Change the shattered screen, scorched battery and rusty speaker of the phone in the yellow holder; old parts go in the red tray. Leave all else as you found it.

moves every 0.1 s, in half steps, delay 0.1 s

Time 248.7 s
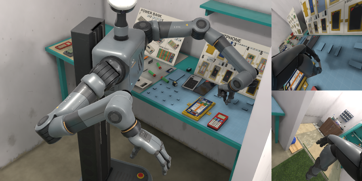C535 R513690429500600500594500467096t517487622i529606623m506607625r482607621e421692469 L624740584501600499538499408008t516471623i525437625m506455563r487458557e582653622

L411502505499434502500
L413502506499436502500
L429506506501448503500
L446508505501460503500
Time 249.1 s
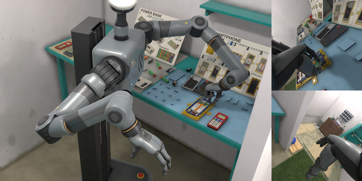C535 R513690429500600500595500467096t517487622i529606623m506607625r482607621e421692469 L606741584502600499577498436008t516471623i525437625m506455563r487458557e581655633

L468508502499478502500
hold
hold
L497500501
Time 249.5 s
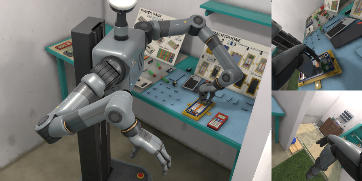C535 R513690429500600500595500467096t517487622i529606623m506607625r482607621e421692469 L599742585501600499587499451008t516471623i525437625m506455563r487458557e580656638

hold
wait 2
L497504501
L498508499
L498508499
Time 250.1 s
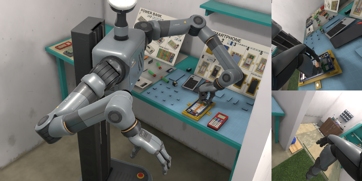C535 R513690429500600500595500467096t517487622i529606623m506607625r482607621e421692469 L599742584501600499587499451008t516471623i525437625m506455563r487458557e580656637

L497508501503500499500
L498508503
L499506502
L497506501
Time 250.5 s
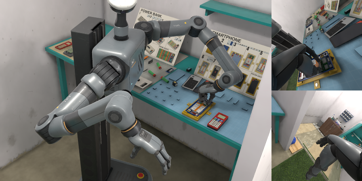C535 R513690429500600500595500467096t517487622i529606623m506607625r482607621e421692469 L599744584501600501587500451008t516471623i525437625m506455563r487458557e580657636

hold
L497506501
L497506501
L497510501
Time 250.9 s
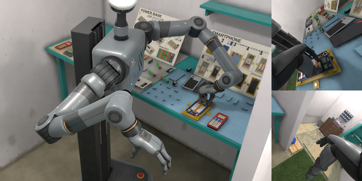C535 R513690429500600500595500467096t517487622i529606623m506607625r482607621e421692469 L599744584501600501587500451008t516470623i525437625m506455563r487458557e580657636

L497514501
L496516502
L496520502
hold
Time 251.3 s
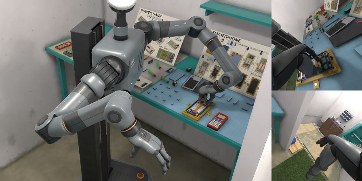C535 R513690429500600500595500467096t517487622i529606623m506607625r482607621e421692469 L599744584501600501587499451008t516471623i525437625m506455563r487458557e580657636

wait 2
L497514501
L497508501
L497504501
L497502501t502487497r500499500
Lt502491498i499509498m500501503r500500502
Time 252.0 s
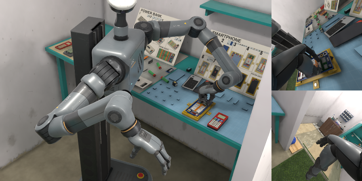C535 R513690429500600500595500467096t517487622i529606623m506607625r482607621e421692469 L599745584501600501587500451008t516471623i525437625m506455563r487458557e580657636

Lt502498499i500502499m500502507r500502506
Lt501503500i500498500m500499508r500502507
Lt501504500i500497500m500500509r500501506
Li500496500r500500505
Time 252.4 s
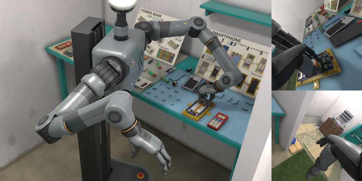C535 R513690429500600500594500467096t517487622i529606623m506607625r482607621e421692469 L599745584501600501587500451008t516471623i525436625m506456569r487459562e580657636

hold
L497496501t500503501
L497492501
L499488502i500501500
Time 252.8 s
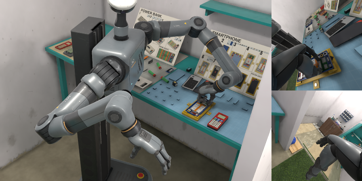C535 R513690429500600500594500467096t517487622i529606623m506607625r482607621e421692469 L599744584501600501587500451013t517474623i525433625m506456575r487459567e580657636

L497486501t501500500
L497482501t500499499
L497482501
L497490501t500499500e503498488
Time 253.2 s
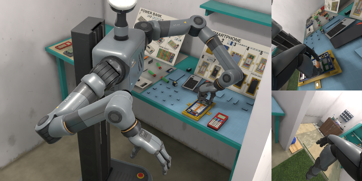C535 R513690429500600500595500467096t517487622i529606623m506607625r482607621e421692469 L599741584501600501587500451013t517475624i525434625m506456575r487459567e580656637

Le504500481
hold
hold
L495490520500498500500t500503500i500497500
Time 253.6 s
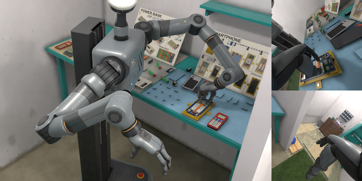C535 R513690429500600500595500467096t517487622i529606623m506607625r482607621e421692469 L599740584501600501587500451013t517474624i525434625m506456575r487459567e580654637

L490486543500496500500t500509500i501491500
L487490576501494503500t500514500i501486500
L483498602501494503500t500515500i501485500
L482500620502494504500
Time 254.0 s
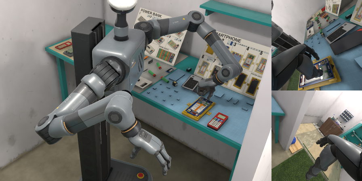C535 R513690429500600500594500467096t517487622i529606623m506607625r482607621e421692469 L598738593500600501588500453025t517482624i526425625m506456575r487459567e577652645

L482500624502492504500
L481500626502492504500i500499500
L480500623502492504500
L481502617504492505500e463490543
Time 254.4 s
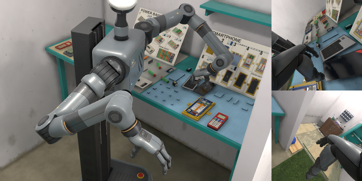C535 R513690429500600500595500467096t517487622i529606623m506607625r482607621e421692469 L594737619498600501591502458040t517492624i527415625m506456575r487459567e566648663

L484506605505494503500e471490529
L488520570503496502500
L492532533
L497526510
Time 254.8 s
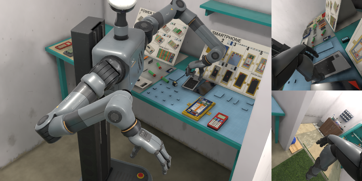C535 R513690429500600500595500467096t517487622i529606623m506607625r482607621e421691469 L591739641496600503593505462040t517492624i527416625m506456575r487459567e557646673

hold
hold
hold
hold
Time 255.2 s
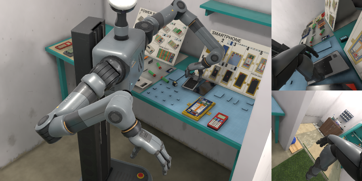C535 R514690429500600500594500467096t517487622i529606623m506607625r482607621e421691469 L591742642495600503592506462040t517492624i527416625m506456575r487459567e558647672

hold
hold
L500512500
L502524501499498497500
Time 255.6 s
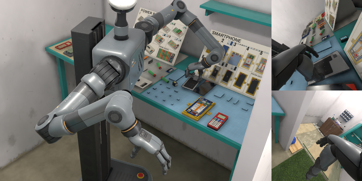C535 R513690429500600500595500467096t517487622i529606623m506607625r482607621e421691469 L591743642495600503592506462040t517492624i527416625m506456575r487459567e558648672

L501524503
L499516502
L497508501
L496506500
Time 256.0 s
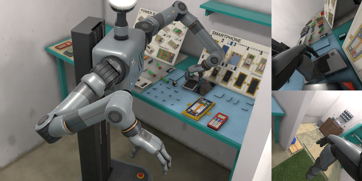C535 R513690429500600500595500467096t517487622i529606623m506607625r482607621e421691469 L592747643496600503593505463040t517492624i527416625m506456575r487459567e559649671

hold
hold
Lt500499500
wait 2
Lt500496500i500505500
hold
Li500505500
Li500505500
Lt500497500
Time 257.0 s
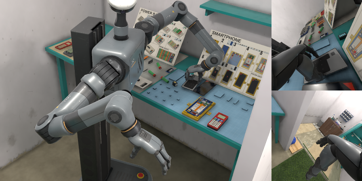C535 R513690429500600500595500467096t517487622i529606623m506607625r482607621e421691469 L591747642496600503593505463036t517490624i527419625m506456575r487459567e559649671

Lt500497500
Lt500496500i500501500
hold
Lt500501500
Lt500492499i499510499m500500498r500500499
Lt501482498i499519497m500500497r500500497
Lt502474496i498526495m500500497
Lm500500497r500500497
Lm500500497r500500497
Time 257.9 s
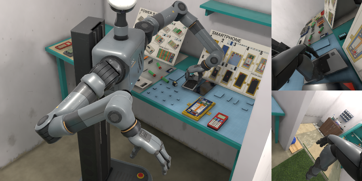C535 R513690429500600500595500467096t517487622i529606623m506607625r482607621e421691469 L591747642496600503593505463035t517489624i527419625m506456572r487459564e559649671

Lm500500497r500500497
Lm500500497r500500497
hold
L499502502t502475496i498525495m500500497r500499497
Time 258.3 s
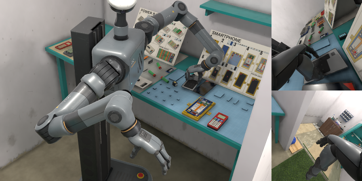C535 R513690429500600500595500467096t517487622i529606623m506607625r482607621e421691469 L591747642496600503593505463035t516489624i527419625m506456568r487459560e559649671

hold
L497500501t502476496i498524495m500500497r500499498
L497498501
L497496501t502477497i498523496m500499498r500499499
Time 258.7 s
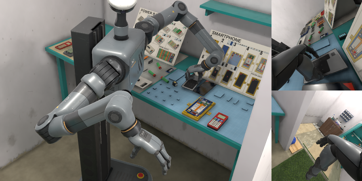C535 R513690429500600500594500467096t517487622i529606623m506607625r482607621e421691469 L591747643496600503593505463035t515489624i527420625m506456565r487458557e559649672

L497496501t502478497i498522496
L495496501t503478497
L495492501t503479497i498521496
L496488502t503480497i498520496
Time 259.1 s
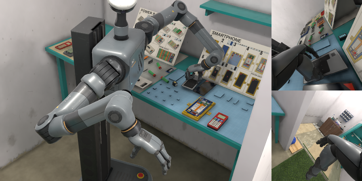C535 R513690429500600500594500467096t517487622i529606623m506607625r482607621e421691469 L591745643496600503593504463035t515489624i527420625m506455564r486457557e558648672

L497484501
L496480500
L496482500
hold
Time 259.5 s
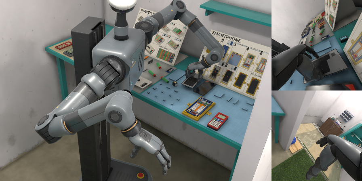C535 R513690429500600500595500467096t517487622i529606623m506607625r482607621e421691469 L591742643496600503593504463035t515489624i527420625m506455564r486457557e557647673

L497498501
hold
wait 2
L497482493
L496466479
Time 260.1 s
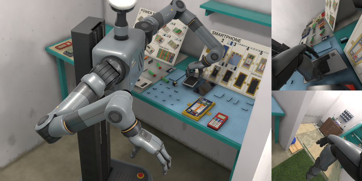C535 R513690429500600500595500467096t517487622i529606623m506607625r482607621e421691469 L591741643496600503593505463035t515489624i527420625m506455564r486457557e557647673

L497474447501504498500
L495490415501506498500
L495500392500508500500
L494502385498508499500e565512427
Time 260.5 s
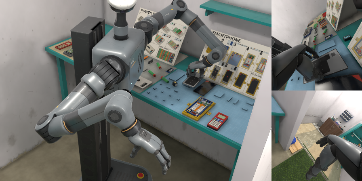C535 R513690429500600500595500467096t517487622i529606623m506607625r482607621e421691469 L591736632497600503592504461035t515489624i527420625m506455564r486457557e560646670

L494502385498508499500
L494500385499506497500
L493500384498506496500
L493500386497508498500
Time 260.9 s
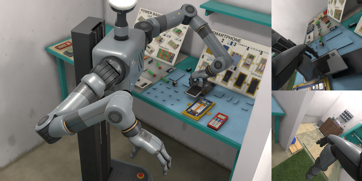C535 R513690429500600500594500467096t517487622i529606623m506607625r482607621e421692469 L591737607498600504590503456035t515489624i527420625m506455564r486457557e572649656

L495502395497508498500
L495504406499506497500
L496514437499504497500
L495524469
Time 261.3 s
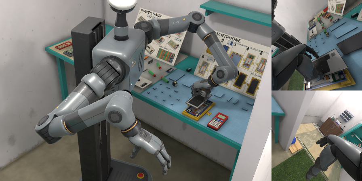C535 R513690429500600500594500467096t517487622i529606623m506607625r482607621e421692469 L591737584499600503587502451035t515489624i527420625m506455564r486457557e579653639

L496520491
hold
hold
hold
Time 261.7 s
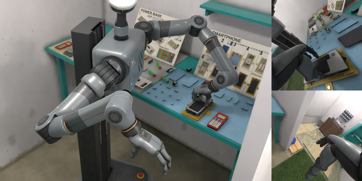C535 R513690429500600500595500467096t517487622i529606623m506607625r482607621e421692469 L591740579500600502587501451035t515489624i527420625m506455564r486457557e581655635

hold
hold
hold
L496506502498500499500
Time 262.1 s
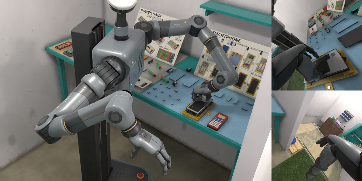C535 R513690429500600500595500467096t517487622i529606623m506607625r482607621e421692469 L590740579500600502587501451035t515489624i527420625m506455564r486457557e581655635

L496512502
L497512501498500499500
L499508502498500499500
L497506501
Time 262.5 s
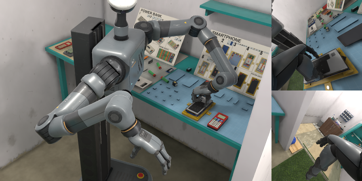C535 R513690429500600500595500467096t517487622i529606623m506607625r482607621e421692469 L590742579501600501587500451035t515489624i527420625m506455564r486457557e581656635

L497506501
L497506501
L497506501
L497506501
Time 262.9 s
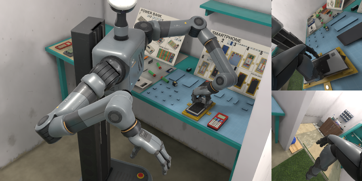C535 R513690429500600500595500467096t517487622i529606623m506607625r482607621e421692469 L591743579501600501587500451035t515489624i527420625m506455564r486457557e581657635

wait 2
L497508501
L497510501
L497514501
L497518501
L497522501
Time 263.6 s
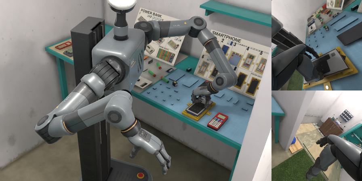C535 R513690429500600500595500467096t517487622i529606623m506607625r482607621e421692469 L590744579501600501587500451035t515489623i527420625m506455564r486457557e581657635

L499524502t503478497i499521496
L499526502
Lt503476497i498522496
hold
hold
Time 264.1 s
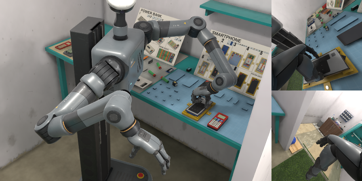C535 R513690429501600500595499467096t517487622i529606623m506607625r482607621e421692469 L590744579501600501587499451036t515490623i527420625m506455564r486457557e581657635

Le504512481
L499528502
L499530502
hold
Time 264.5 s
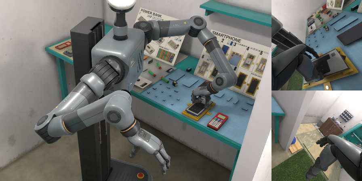C535 R513690429501600500595499467096t517487622i529606623m506607625r482607621e421691469 L590744579501600501587499450036t515490623i527420625m506455564r486457557e581656634

L499532502
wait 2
L499524502
L499518502
L501512503
L501508503
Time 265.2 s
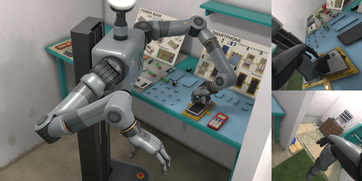C535 R513690429500600500595500467096t517487622i529606623m506607625r482607621e421692469 L590744579501600501587500450035t515489623i527420625m506455564r486457557e581656634

L501506503
L500504504
hold
hold
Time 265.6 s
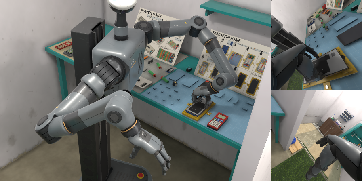C535 R513690429500600500594500467096t517487622i529606623m506607625r482607621e421692469 L591744580501600501587500450035t515489624i527420625m506455564r486457557e581656635

Lt503478497i498522496
L499506502
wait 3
Lt503479497i498521496
L497508501
L497512501
L499516502
L498520503
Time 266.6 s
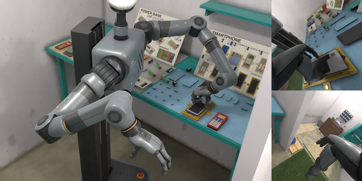C535 R513690429500600500595500467096t517487622i529606623m506607625r482607621e421691469 L591744579501600501587500451035t515489623i527420625m506455564r486457557e581656635

L498522503
L499524502
hold
hold
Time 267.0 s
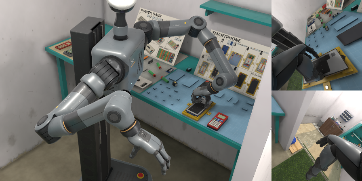C535 R513690429501600500595500467096t517487622i529606623m506607625r482607621e421691469 L591744579501600501587500451035t515489623i527420625m506455564r486457557e581656635

L499516502
L499510502
L499506502
L499504502
Lt503485499i499514498m500501502r500501502
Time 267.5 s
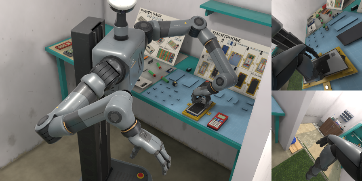C535 R513690429500600500595500467096t517487622i529606623m506607625r482607621e421692469 L591744579501600501587500450035t515489623i527420625m506455564r486457557e581656635

Lt502498500i500501500m500500506r500501505
L499504502t502506500i501493500m500501510r500502509
Lt502508500i501491500m500500509r500502507
Lt502509500i501490500r500501505
Lt501508500i501493500m500500502
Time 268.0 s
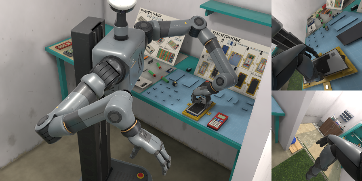C535 R513690429500600500594500467096t517487622i529606623m506607625r482607621e421691469 L591744579501600501587500450040t516492624i527415625m506456573r487460565e581656635

Li500499500
Li500502500
L497496501t500498500
L497490501t500497500
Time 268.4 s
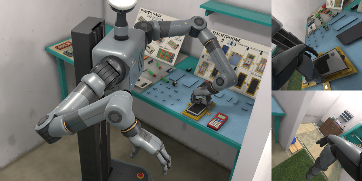C535 R513690429500600500595500467096t517487622i529606623m506607625r482607621e421691469 L591744580501600501587500451050t517500624i527410625m506456575r487460567e581656635

L497486501
L496484502
L496478502t499499500
L497474501
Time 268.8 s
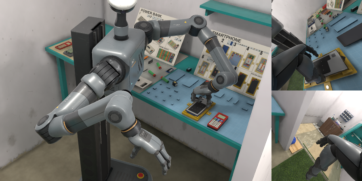C535 R513690429500600500595500467096t517487622i529606623m506607625r482607621e421691469 L591741580501600501587500451047t517497624i527411625m506456575r487460567e580655636

L497482501
hold
hold
hold
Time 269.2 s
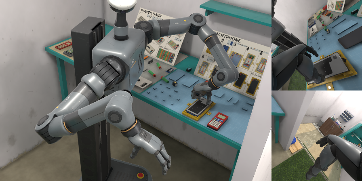C535 R513690429500600500595500467096t517487622i529606623m506607625r482607621e421691469 L591738580501600501587500451046t517497624i527411625m506456575r487460567e580653637

hold
L504500521t500495500i499505500
L513500545
L522502569500502500500i499505500
L528502586t500497500i499505500
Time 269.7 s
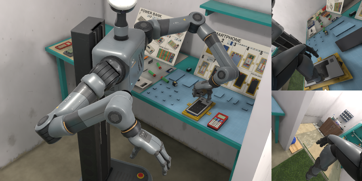C535 R513690429500600500594500467096t517487622i529606623m506607625r482607621e421691469 L593737586501600500587500450040t517493624i527416625m506456575r487460567e579652640

L534502599499502502500t500497500
L537502606t500497500
L537502606502502501500t500497500e484494530
L533502604502504501500i500504500e486492524
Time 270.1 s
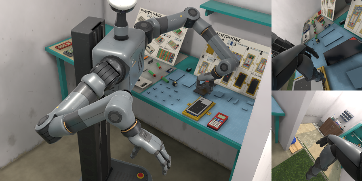C535 R513690429500600500595500467096t517487622i529606623m506607625r482607621e421691469 L601738608500600500586500449035t517489623i527420625m506456575r487460567e574651652

L533504597t501491500i499511499m500500498r500500498
L529508585502502501500t500503500i500496500m500500499r500500499
L517520554m500500501r500500501
L506532525m500500501r500500501
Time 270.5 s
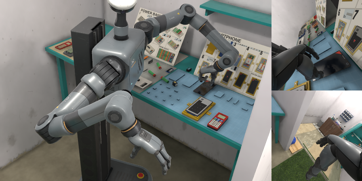C535 R513690429500600500595500467096t517487622i529606623m506607625r482607621e421692469 L608739627499600500585501447031t517487624i526422625m506456574r487460566e569649660

L499524506
hold
hold
hold
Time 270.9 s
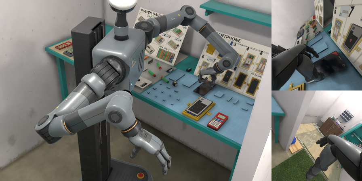C535 R514690429500600500595500467096t517487622i529606623m506607625r482607621e421691469 L608743629499600501585501447038t517491624i527417625m506456575r487460567e569651660

L497500501
hold
hold
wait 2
L499514502499502497500
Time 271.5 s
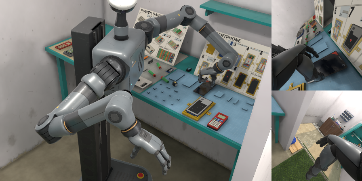C535 R513690429500600500595500467096t517487622i529606623m506607625r482607621e421691469 L608743629499600501585501447038t517491624i527417625m506456575r487460567e569651660

L502528501
L499526502
L497516501
L497510501
